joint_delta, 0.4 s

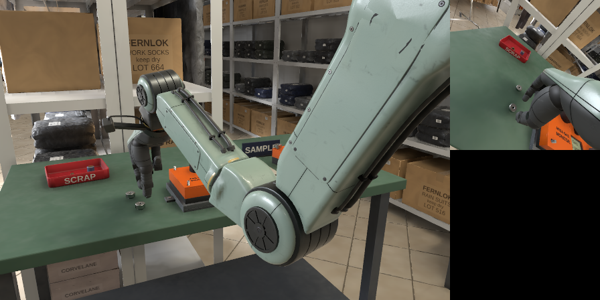R joints -19 22 98 -9 -83 13, 676 193 56, 0 0 -100, 100 7 0, 17, tips 19 31 149, 20 81 150, 7 52 89, -13 48 80. Torso joints 661. Base. Camera -111 281 367, 90 -33 -28, -34 -94 0

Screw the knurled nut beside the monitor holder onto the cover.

R493497485496517509501i500500500m500500500r500500499 B500500500
